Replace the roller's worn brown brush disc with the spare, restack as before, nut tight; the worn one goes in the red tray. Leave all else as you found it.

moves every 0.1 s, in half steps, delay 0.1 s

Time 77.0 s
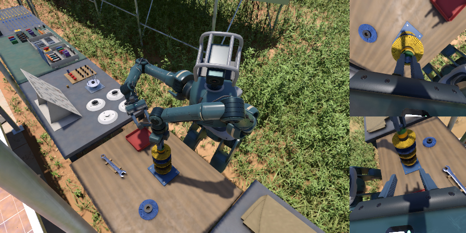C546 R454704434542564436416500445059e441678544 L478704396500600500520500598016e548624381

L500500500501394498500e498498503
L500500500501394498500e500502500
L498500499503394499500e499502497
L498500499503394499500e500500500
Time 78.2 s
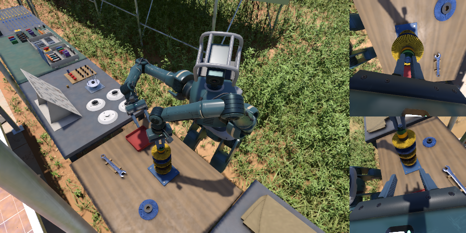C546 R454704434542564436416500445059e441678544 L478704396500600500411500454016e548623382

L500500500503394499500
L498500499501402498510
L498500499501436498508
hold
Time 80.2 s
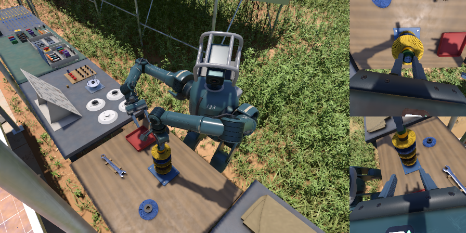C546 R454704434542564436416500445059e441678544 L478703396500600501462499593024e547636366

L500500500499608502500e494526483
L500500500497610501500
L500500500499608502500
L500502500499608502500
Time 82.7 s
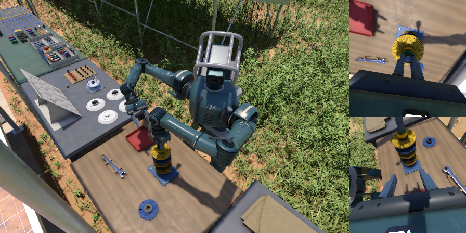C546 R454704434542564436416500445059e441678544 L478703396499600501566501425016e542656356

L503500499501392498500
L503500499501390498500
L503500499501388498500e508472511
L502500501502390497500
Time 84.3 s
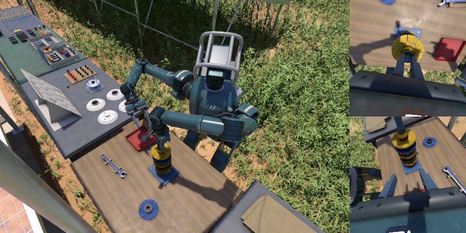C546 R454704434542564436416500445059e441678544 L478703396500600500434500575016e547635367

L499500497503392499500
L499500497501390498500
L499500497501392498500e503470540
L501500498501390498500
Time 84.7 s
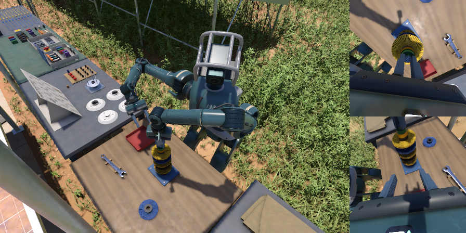C546 R454704434542564436416500445059e441678544 L478703397499600501400499494016e548627376

L501502498499392497500
L501502498500392496500
L501502498502390497500
L501502498501398498510
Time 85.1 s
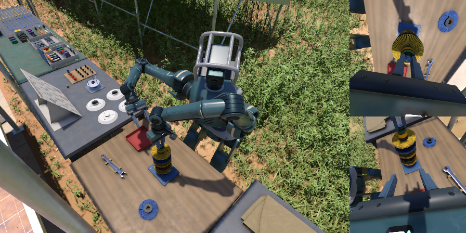C546 R454704434542564436416500445059e441678544 L478703396500600500428500431016e548623383

L501502498501438498508
L500500500500478500500
L498498499500496500500
L500500500500508500500
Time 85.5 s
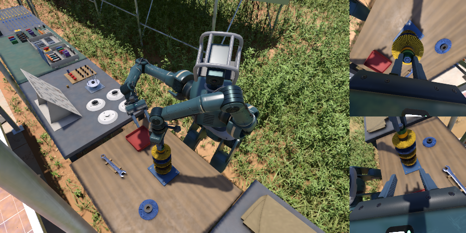C546 R454704434542564436416500445059e441678544 L478703396500600500469500405024e548620389

L500500500500546500500
L502500501500586500500
L500500500499606502500
L500500500499608502500
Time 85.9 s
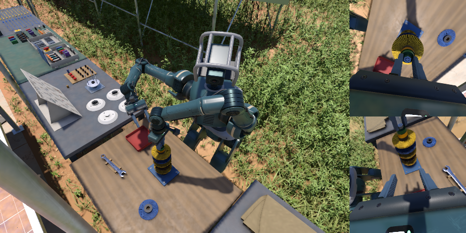C546 R454704434542564436416500445059e441678544 L478703396500600501440501420024e548622385

L500500500497608501500
L500500500497608501500
L500500500499608502500e498524467
L500500500499610502500
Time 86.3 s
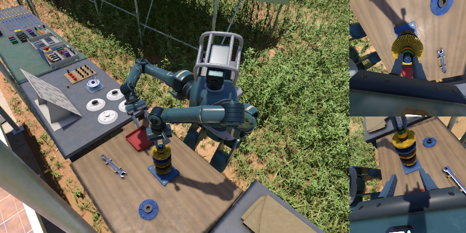C546 R454704434542564436416500445059e441678544 L478703396500600500400500497024e548629374

L502500501499608502500
L500500500499608502500
L500500500499610502500
L500500500499608502500e494528478
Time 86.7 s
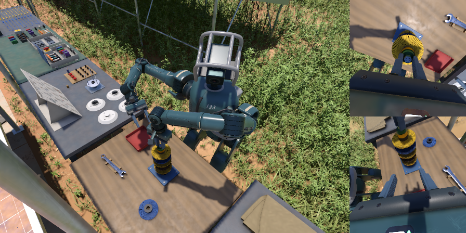C546 R454704434542564436416500445059e441678544 L478703396500600500422500563024e547634368

L500502500500608500500
L500500500499608502500
L500500500499608502500
L502500501499608502500e494522485
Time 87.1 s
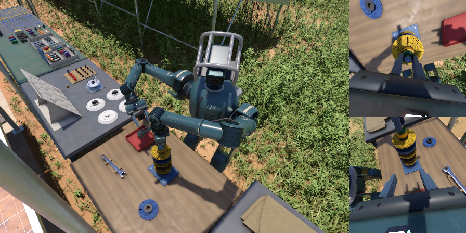C546 R454704434542564436416500445059e441678544 L478703396500600500501500600024e545642362

L500500500499610502500
L500500500499608502500
L500500500499608502500
L500500500499610502500e493522492
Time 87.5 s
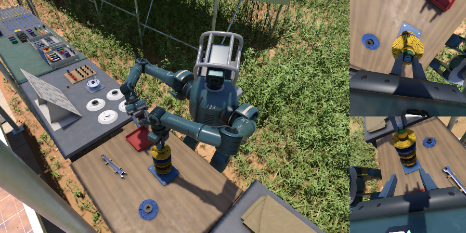C546 R454704434542564436416500445059e441678544 L478703396500600500565500576024e544646360

L500500500499610502500
L500500500497608501500
L500502500497608501500
L500502500500608500500e492520493
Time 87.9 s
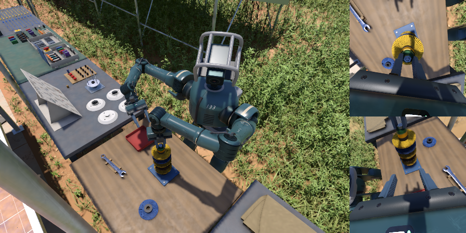C546 R454704434542564436416500445059e441678544 L478703396500600500600500495024e543653357

L500500500500608500500
L500500500499602502500
L500500500499566502500
hold
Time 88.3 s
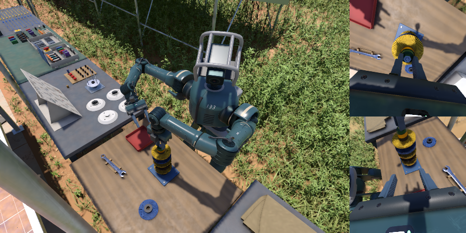C546 R454704434542564436416500445059e441678544 L478703396500600500570500428024e542657356

hold
L500500500500500500486
hold
hold
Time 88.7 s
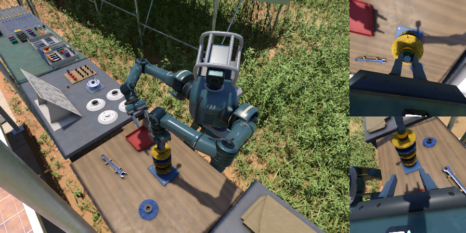C546 R454704434542564436416500445059e441678544 L478703396499600501566501425019e541657356

hold
hold
L503500499500498500493
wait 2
L503500499501456498500
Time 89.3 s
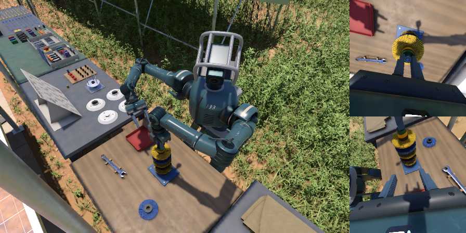C546 R454704434542564436416500445059e441678544 L478703396499600500567501426016e542657356

L503500499501412498500e505480507
L503500499501392498500
L501500498502390497500
L501500498502388497500
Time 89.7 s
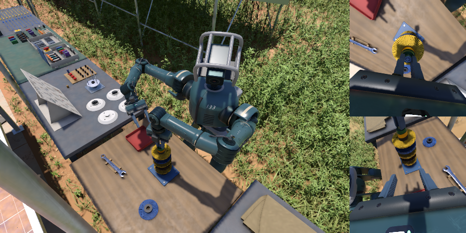C546 R454704434542564436416500445059e441678544 L478703396499600500594501467016e542654357

L501500498501390498500e508470511
L501500498501390498500
L501500498501390498500
L500500500501388498500
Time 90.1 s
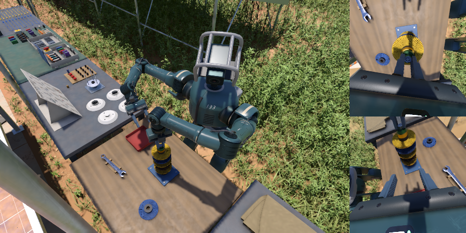C546 R454704434542564436416500445059e441678544 L478703396500600501584500555016e544647359

L500500500499390497500
L500500500499392497500e506470517
L500500500501390498500
L500500500501390498500
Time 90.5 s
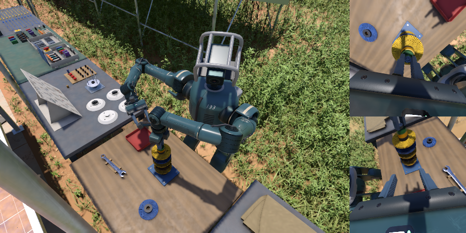C546 R454704434542564436416500445059e441678544 L478703396500600500528500596016e545643362

L500500500501390498500e506470522
L500500500501392498500
L500500500501392498500
L501500498501390498500
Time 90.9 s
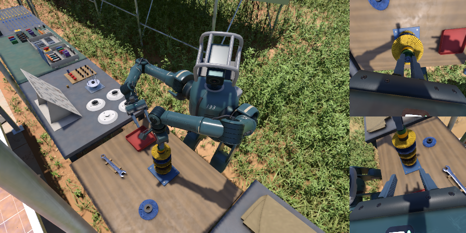C546 R454704434542564436416500445059e441678544 L478703396500600500450500587016e546637366

L501500498501390498500e506468531
L501500498501390498500
L501500498501392498500
L501500498501392498500
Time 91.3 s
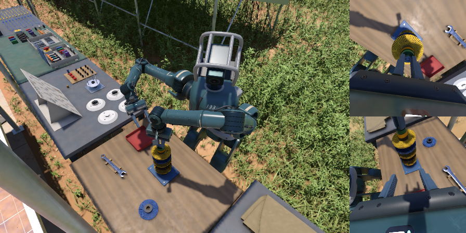C546 R454704434542564436416500445059e441678544 L478703396499600500403499524016e548630372

L501500498501392498500
L501500498501390498500
L501502498502392497500
L501502498502390497500
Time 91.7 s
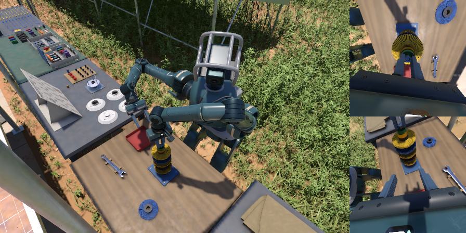C546 R454704434542564436416500445059e441678544 L478703396499600500415499447016e548625380

L501502498501398498510e498476549
L501502498501436498508
hold
L498500499500498500500
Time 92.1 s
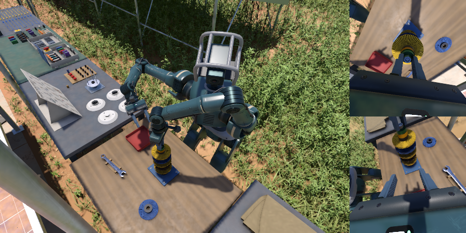C546 R454704434542564436416500445059e441678544 L478703396500600501469501405024e548620388

L499498502500508500500
L501500503500544500500
L500500500499586502500
L501500498499606502500
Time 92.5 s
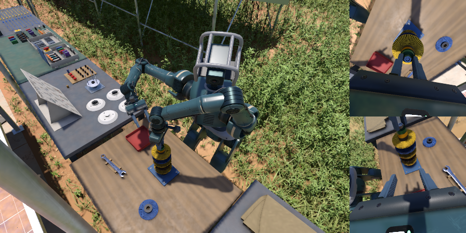C546 R454704434542564436416500445059e441678544 L478703396500600501457501410024e548621387

L500500500497608501500
L500500500497608501500
L500500500499608502500
L500500500499610502500
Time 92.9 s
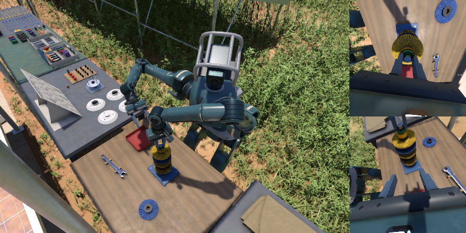C546 R454704434542564436416500445059e441678544 L478703396500600500406500467024e548626377

L500500500499608502500e496526470
L500500500499608502500
L502500501499608502500
L502500501499608502500
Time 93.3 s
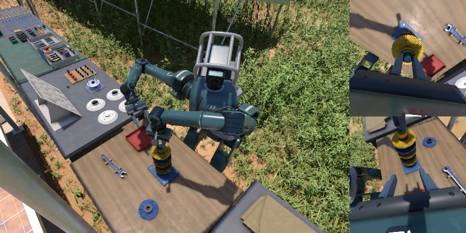C546 R454704434542564436416500445059e441678544 L478703396500600500416499555024e547634368

L500500500499608502500e494526478
L500500500499608502500
L500500500499608502500
L500502500497610501500
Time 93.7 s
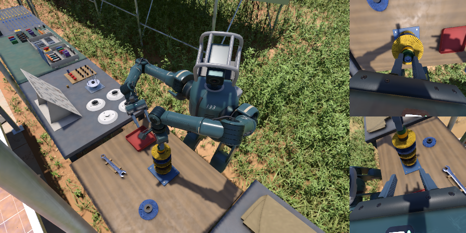C546 R454704434542564436416500445059e441678544 L478703396499600501481499598024e546640363

L500500500497610501500e492526486
L500500500500610500500
L501500498500608500500
L500500500499608502500e495522488
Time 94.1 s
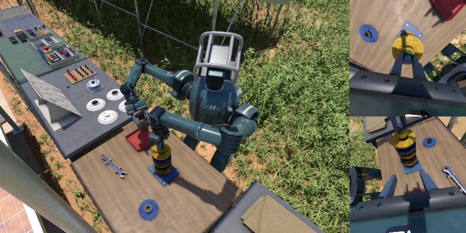C546 R454704434542564436416500445059e441678544 L478703396500600501558499582024e544647360

L500500500499610502500
L500500500499610502500
L500502500499608502500
L500500500499610502500e494518494
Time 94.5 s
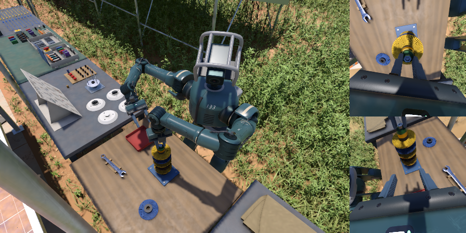C546 R454704434542564436416500445059e441678544 L478703396500600500599500515024e543652357

L500500500499608502500
L500500500499608502500
L500500500499602502500
L500500500498566499500
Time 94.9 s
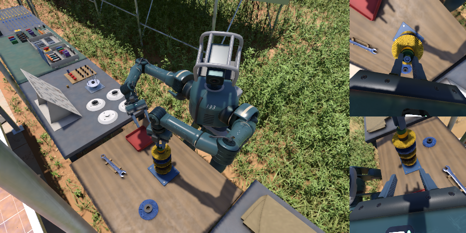C546 R454704434542564436416500445059e441678544 L478703396499600501585501448024e542655356

hold
L500500500500504500500
L500500500500500500486
hold
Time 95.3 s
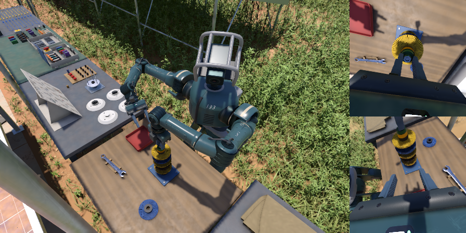C546 R454704434542564436416500445059e441678544 L478703396500600500566500425023e541657356

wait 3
L501500498500500500493
hold
hold
L503500499500454500500
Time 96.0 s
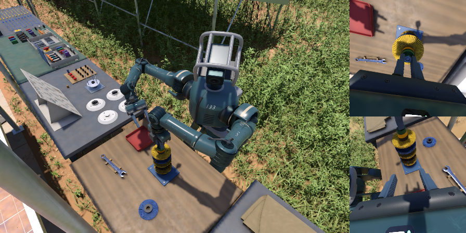C546 R454704434542564436416500445059e441678544 L478703396500600500566500425016e541657356

L503500499501410498500e509478505
L503500499501392498500
L501500498501390498500
L501500498501388498500
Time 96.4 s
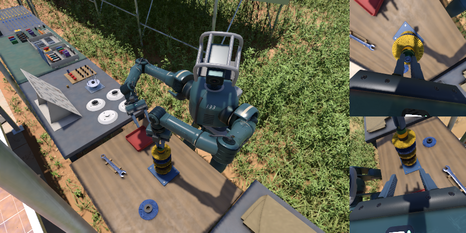C546 R454704434542564436416500445059e441678544 L478703396500600500597500477016e542654357

L501500498501388498500e509474509
L501500498501390498500
L501500498501388498500
L500500500501388498500
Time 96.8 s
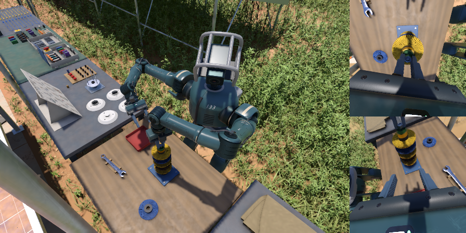C546 R454704434542564436416500445059e441678544 L478703396500600500578500563016e544648359

L500500500501390498500e507470516
L500500500501390498500
L500500500501392498500
L500500500501392498500
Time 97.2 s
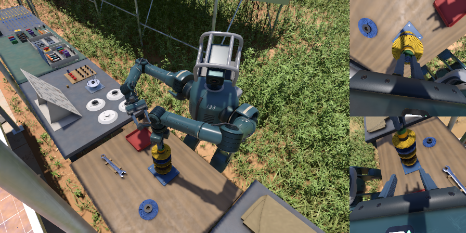C546 R454704434542564436416500445059e441678544 L478703396499600500508500600016e545642363

L500500500501392498500e507470520
L500500500501392498500
L500500500503390499500
L500500500503392499500
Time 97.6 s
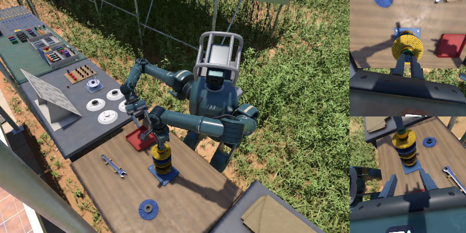C546 R454704434542564436416500445059e441678544 L478702396500600500441500581016e546637366

L501500498501392498500e505468528
L501500498501392498500
L501502498501392498500
L501502498502392497500
